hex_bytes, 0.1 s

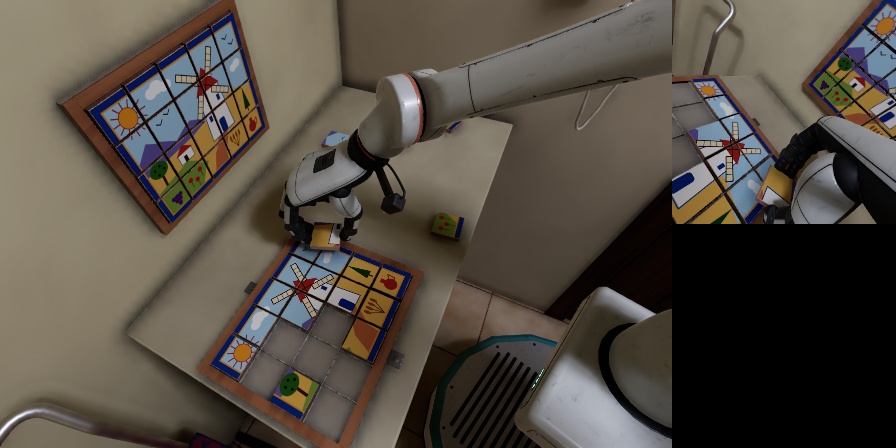R -62 533 387, 0 100 2, -99 0 13, 49, tips 21 29 177, 33 100 178, 9 100 178, -14 60 80, -31 59 72. Base. Camera 1437, -6 79 60, 100 8 0

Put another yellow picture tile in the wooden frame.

8847F58057FF80071FBE8800800800800800800800800800800800800800800800800800800
